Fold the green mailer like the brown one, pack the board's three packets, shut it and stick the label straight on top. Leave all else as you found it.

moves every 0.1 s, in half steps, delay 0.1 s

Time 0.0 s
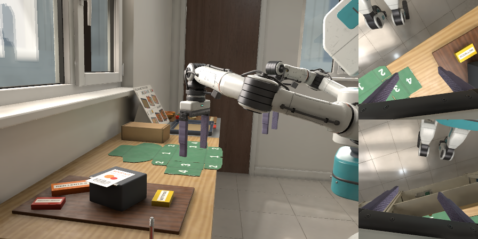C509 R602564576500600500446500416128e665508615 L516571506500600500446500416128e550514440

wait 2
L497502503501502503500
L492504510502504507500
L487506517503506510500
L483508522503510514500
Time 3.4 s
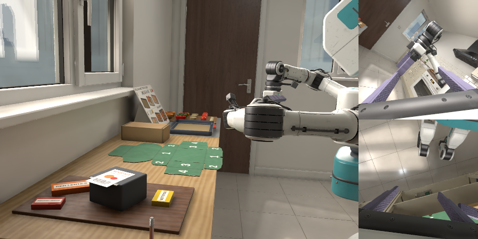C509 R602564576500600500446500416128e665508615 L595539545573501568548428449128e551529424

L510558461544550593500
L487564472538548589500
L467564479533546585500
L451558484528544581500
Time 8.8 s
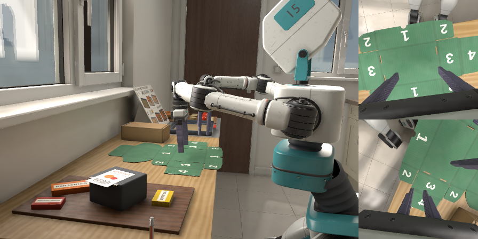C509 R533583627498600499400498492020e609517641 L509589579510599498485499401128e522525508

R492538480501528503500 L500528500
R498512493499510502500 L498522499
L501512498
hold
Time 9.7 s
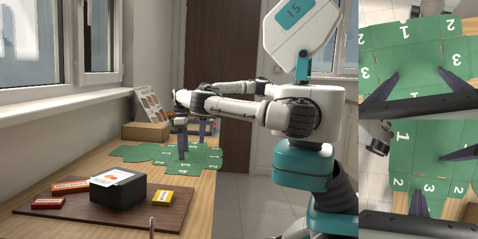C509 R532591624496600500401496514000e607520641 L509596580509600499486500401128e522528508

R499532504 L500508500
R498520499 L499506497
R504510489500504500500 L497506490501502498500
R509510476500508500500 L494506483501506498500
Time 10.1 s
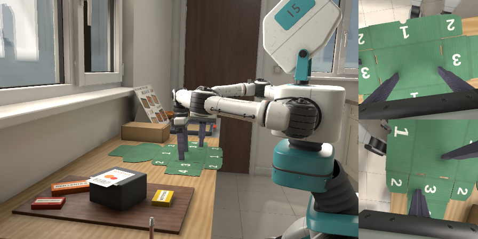C509 R532596625496600500401496514000e607522641 L509596580509600499486500401128e522528508

R515510459501510498500 L487506472501512498500
R518510445499514497500 L485506465500516500500
R521510437499516497500 L484506462500516500500
R522510436498516499500 L484506462501516498500
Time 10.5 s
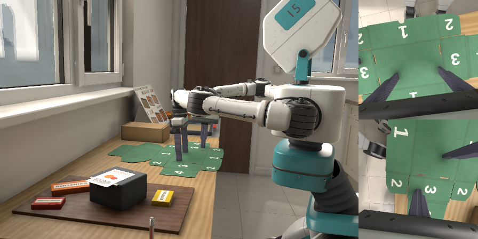C509 R534596618496600502403496522000e607521641 L508596575509600498478500402128e519528503

R520510435496516499500 L486506463499516497500
R519510437497516497500e488490491 L488506464498516499500
R516510446499512497500 L490506471500514500500
R513510458498508499500 L491506478501510498500
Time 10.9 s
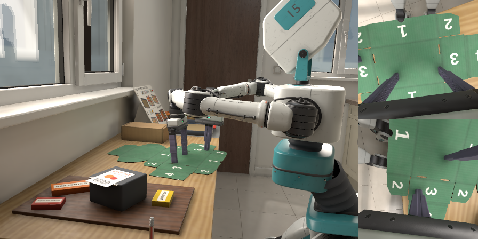C509 R538596606496600502406496534000e606520640 L505596567509600497466500406128e516528496

R506508477 L494506487
R506502485498502499500
R511486470503500510500 L498512499
R519470448508500520500 L498516499500500500500
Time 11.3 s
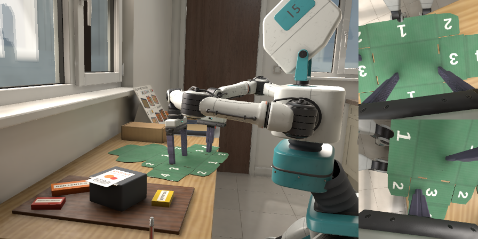C509 R539596600496600502408495538000e605519639 L504596564509599496462500407128e515528494

R526476431509500522500 L498518499
R529496421509500522500
R529506417509500521500
R529508417508500520500
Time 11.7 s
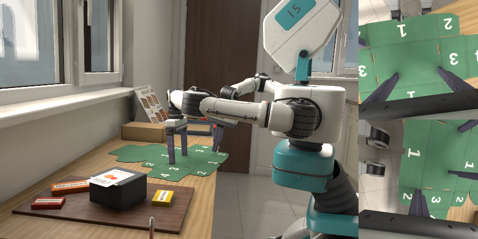C509 R545592586480598509410478537000e605514638 L504596564509600496462500407128e515528494

R531508418506500519500
R531508418508500520500
R531508418508500520500
R529508423506500519500e426486413
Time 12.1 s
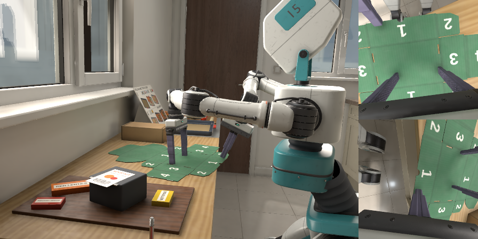C509 R552593568465592515414462534000e592511628 L504596564509600496462500407128e515528494

R517504453502502511500
R504502484
hold
hold
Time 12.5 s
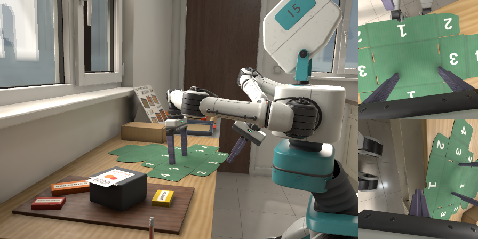C509 R556594557456588518419452534000e582509616 L504596564509600496462500407128e515528494

hold
hold
hold
R497502503
hold
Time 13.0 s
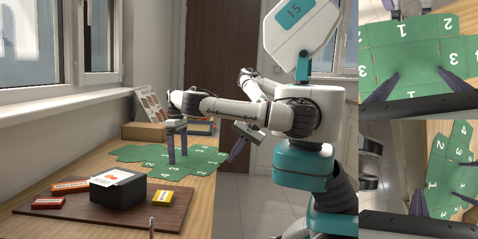C509 R556594557456588518418453534000e582509616 L504596564509600496462500407128e515528494

R497502501
hold
hold
R489524513 L500520500
R480548525500502500500 L501522498
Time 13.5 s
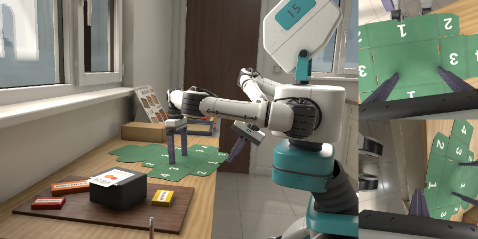C509 R555595557456588518418453534000e582509616 L504596564509600496462500407128e515528494

R476552523
R478542513
R483526506
R488508504
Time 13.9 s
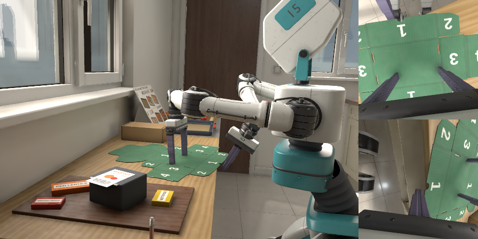C509 R551604562457588518419453535000e582516619 L504596564508600497462500407128e514528493

R492488504
R495474502
R495466502
R490464503
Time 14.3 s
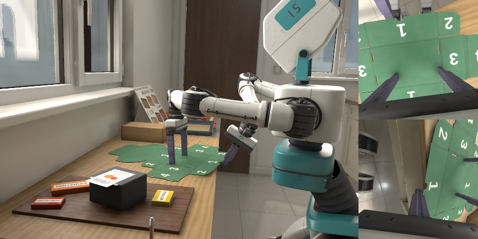C509 R550601562457588518419453535000e583515620 L504596564508600497462500407128e514528493

R485460505
R480458508e518468504
R478454509e519468505
R475454510
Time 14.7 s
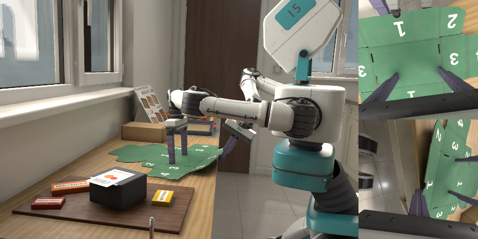C509 R548593563457589518419453535000e586509621 L504595564508600497462500407128e514528493

R473458509
R468462512 L501526498
R465472515
R460480517
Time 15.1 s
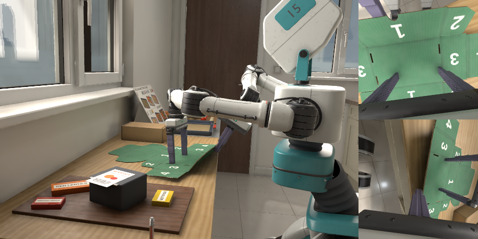C509 R542584565457588518419453535000e590505623 L504595564508600497462500407128e515528493

R454486519502500505500
R449492522504500508500
R447500521502498511500
R447508523498496512500
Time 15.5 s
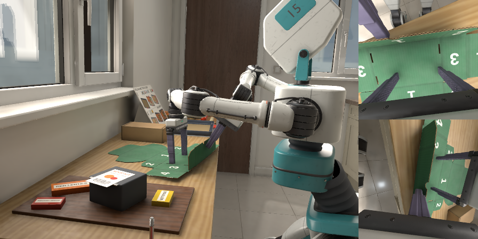C509 R533582569455587519420451534000e591505624 L504595564508600497462500407128e515528493

R449516522496496511500
R459524519495496507540
R474518512497498503540
R487510506499498502540
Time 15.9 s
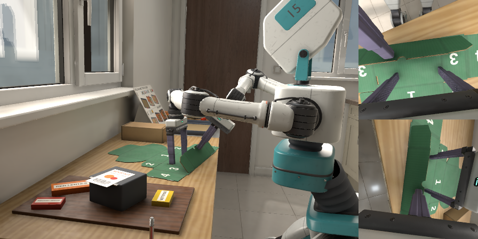C509 R525585573449585515422447533000e592510628 L504596564508600497463500407128e514528493

R492504504499500502540
R495504502500500500521
hold
R500508500
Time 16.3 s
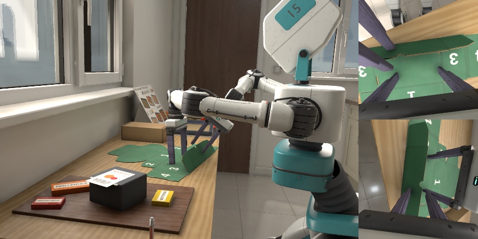C509 R524585573448584514422447533048e592511628 L504596564508600497463500407128e514528493

hold
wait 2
R499502502489496490500
R499496502477490481500
R504496500474490484500e535510532
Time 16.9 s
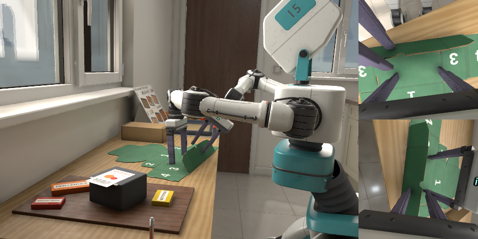C509 R524585573451586511420450534048e593511629 L504596564508600497463500407128e515528494

R515500495476492489500 L501518498500498494500
R522504491478492490500 L496490499506480485500
R527508491476492491500 L487460500513460475460
R540508491463490497500 L475440499519450471460
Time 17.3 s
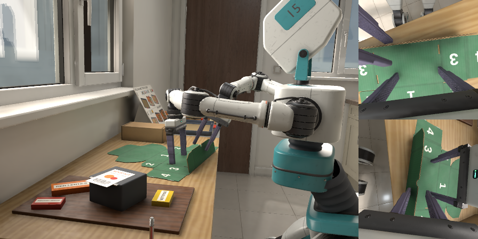C509 R527584572460591492413465536048e601514636 L503595564512599498468502405128e514528493

R553508496449486500500 L469440493520450469460
R545506510443482509500 L459456485519450471460
R531504520442482517500 L446470473519450471460
R522502527445486522500 L437480468519450471460
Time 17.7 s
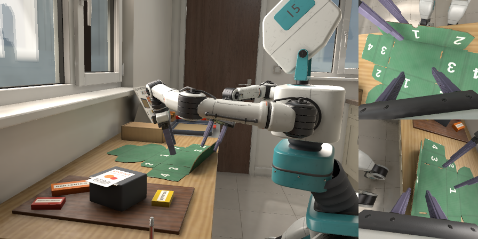C509 R536585572462582458410477536048e620527647 L496583562530593520508519402088e511529483

R514500531449488524460 L434486465517450472460
R507498522468492516460 L433490462517450472460
R502500507489496507460 L433490462517450472460
L431490462517450472460
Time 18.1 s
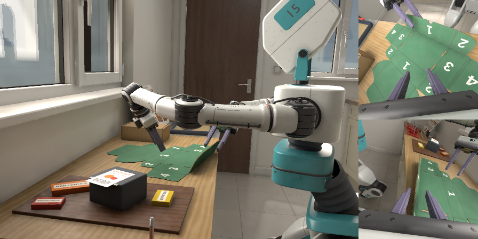C509 R539585578456556430410476537048e640541650 L482580555536581545548525416048e509533471

R501500498500500500460 L432494464519452473460e500518453
R500500500500500500475 L437502468519452473460
L443514470517450472468
L448530479517450472500
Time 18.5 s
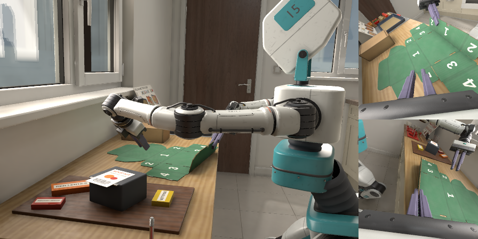C509 R539584578455555429411475537003e640541650 L468578547531566568580521443010e510538460

L455546488517450472500
L460558494519450473500
L466562494517452477500
L480542497510470485500
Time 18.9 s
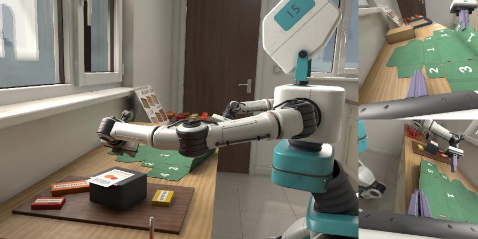C509 R539584578456555430410475537003e640541650 L458587544515551585598506479000e512548449

L494514500
hold
hold
hold
hold
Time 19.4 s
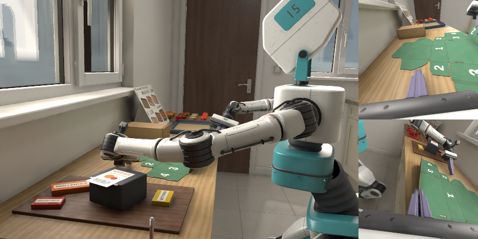C509 R539584578456555430410475537003e640541650 L455593543506547588600500493000e514552445

hold
L501500503
hold
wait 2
R503484499
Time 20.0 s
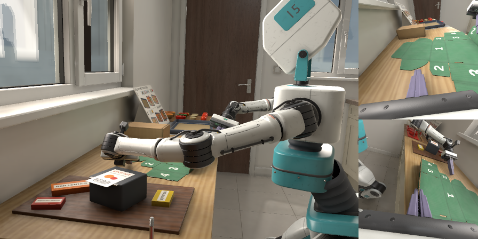C509 R539584578456555430410475537003e640541650 L455593543507547588600500493000e514552445

R503462499e497478501
R501436498e497470501
R501422498
R500416500
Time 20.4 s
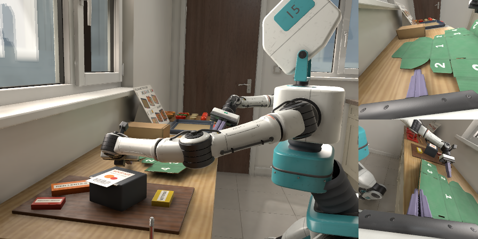C509 R539574578456556430410476537003e640537651 L455593543507547588600500492000e514553445

R500422500
R498442499
R499464497
R501482498
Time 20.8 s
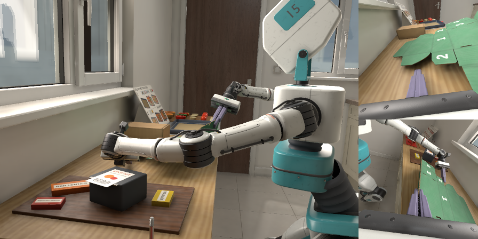C509 R539560578456556430410476537003e639533651 L455593543507547588600500493000e514552445

R500494500
hold
hold
L510500531
L519500563
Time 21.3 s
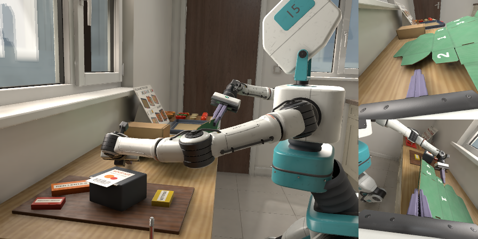C509 R539558578456556429410476537003e639532651 L455593543507547588600500492000e514552445

L522498568502500501500
L515492552504500500500
L510486542509500499500
R501504498 L506478541513500499500
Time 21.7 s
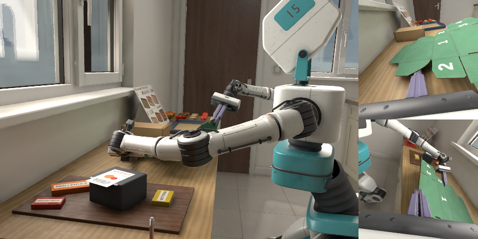C509 R539558578456556430410476537003e639532651 L459592556507546589600500492000e513553450

R501528498 L505476538515500499500
R501556498 L505474538517500500500
R503574497 L508476537518500498500
R504582495 L509478533515500499500
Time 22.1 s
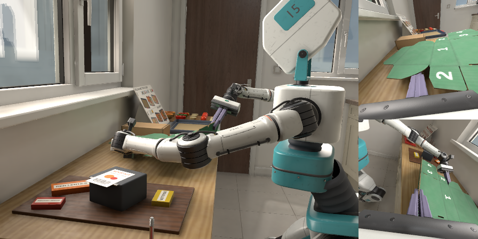C509 R539564578454556431411476539003e640534651 L460587564507536593600500493000e513556454

R502578494 L508488520
R502566494e488520498
R502550494e485508499
R501534498501498498540e492506499
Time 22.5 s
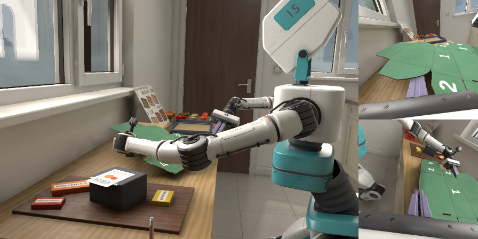C509 R539580578455555430411475538003e641540650 L461584568507529595600501493000e514558456

R502518501503498499540
R502506501503498499540
R502504501501498496540
R500500500501498498540
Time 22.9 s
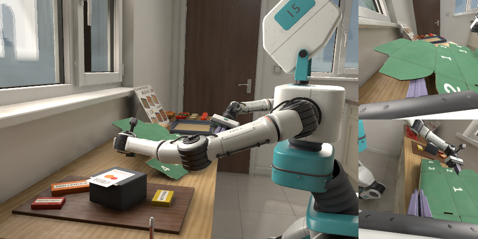C509 R539585578455555430411475537013e640540650 L461584568507529595600501493000e514558456

R500498500500498500540 L500500500
R500500500500500500540
R499500502500500500540
R499500502500500500540
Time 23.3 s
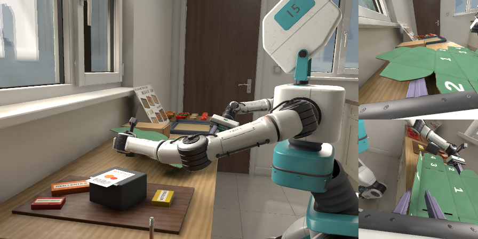C509 R540585578456555429410476537043e640540650 L461584568507529595600501493000e514558456

R500500500500500500540
R500500500500500500540
R500500500500500500540
R500500500500500500540
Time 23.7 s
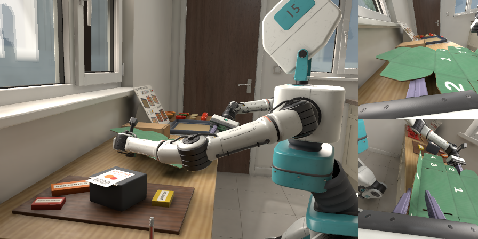C509 R540585578456555429410476537043e640540650 L461584568507529595600501493000e514558456

R500500500500500500540
R500500500500500500529
hold
hold
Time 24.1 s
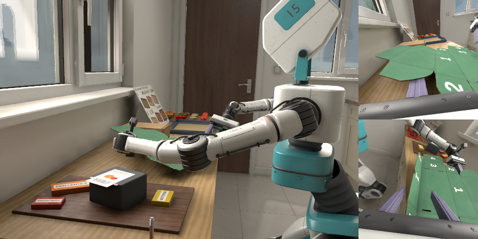C509 R539585578456555429410476537083e640541650 L461584568507529595600501493000e514558456

hold
hold
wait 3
R501498498
hold
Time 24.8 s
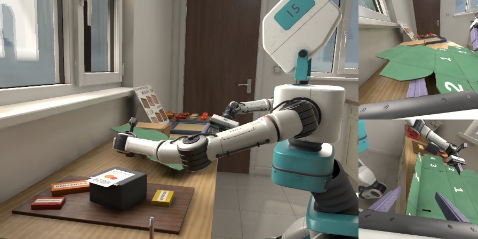C509 R539585578456555429410476537112e640541650 L461584568507529595600501493000e514558456

hold
L498500499
hold
R499502502499500497500
R489516502488500491500
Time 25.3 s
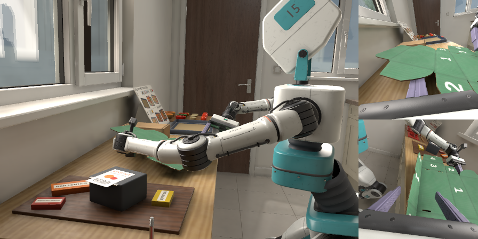C509 R540584577456555429410476537112e640540650 L461584568507529595600501493000e514558456

R478530502475498482500
R481536499470498478500
R486534497470498478500
R493532497477500481500
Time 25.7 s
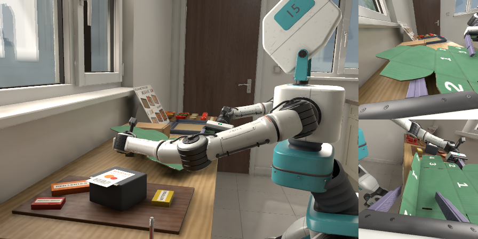C509 R536590578463548421408492538111e633546649 L461584568507530595600500493000e514558456

R498538499487500482500
R504542501494500487500 L499496502501500498500
R506538500 L501492503
R508536501 L509474505504504500500
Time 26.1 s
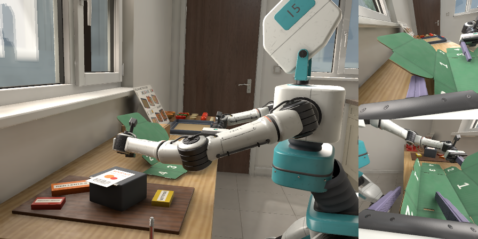C509 R534593577467540415407503538111e629551648 L461585568507529595600500493000e514558456

L518452509509508499500
L529436509511514498500
L540430506513518499500
L552434504514520497500
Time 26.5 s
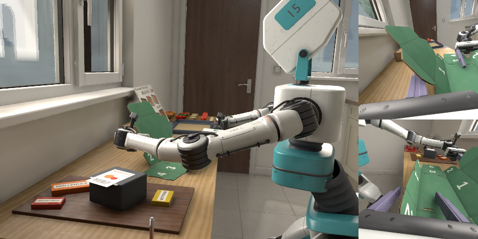C509 R534593577465539414407501538112e630552647 L465575569513523596599500487000e513557456

L558440498512522496500
L568450489510522497500e499490478
L575462481507522498500
L583478473503518497500
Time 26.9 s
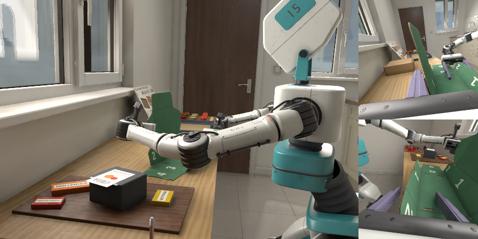C509 R534593577465539414407500538112e630552648 L478562568528514595596500472000e513555453

L585494467501512498500
L583516467500508500500
L576536468
L565550473
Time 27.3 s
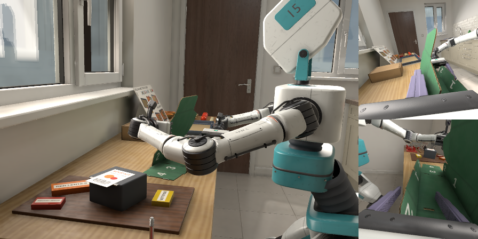C509 R534593577465539415407500538112e630552647 L496559562537512592593501463000e517556441

L553554479
L540554485
L529550490e516512480
L518538492e509506486
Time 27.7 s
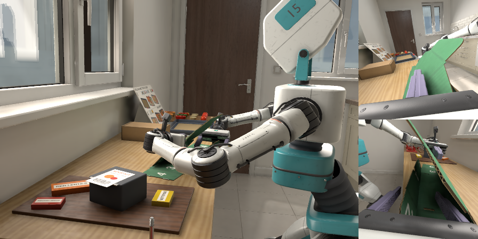C509 R534593577465539415407500538112e630552647 L508570556538512592593500462000e523561431

L510530495
L504520500
hold
hold
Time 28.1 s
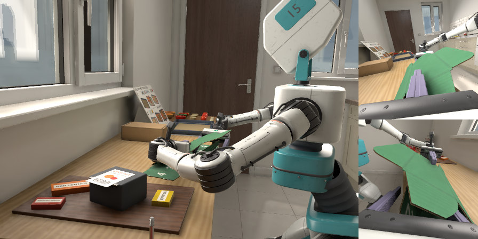C509 R534593577465539415407500538111e630552648 L511575555538512592593501462000e525562429

hold
hold
L474482507
L452460514
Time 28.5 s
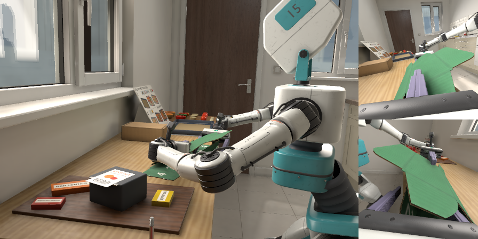C509 R534593577465538414407500538111e630552648 L512575555538512592592501462000e525562429

L441460514497498501500
L442470513496496500500
L443476511496494500500
L443478511495494502500
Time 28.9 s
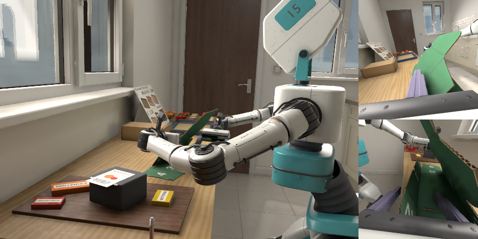C509 R534593578465539415407500538112e630552648 L501568557537514592593500463000e520559435

L441488510492492504500
L436500511490490503500
L434506510490490503500
L435508508488490504500
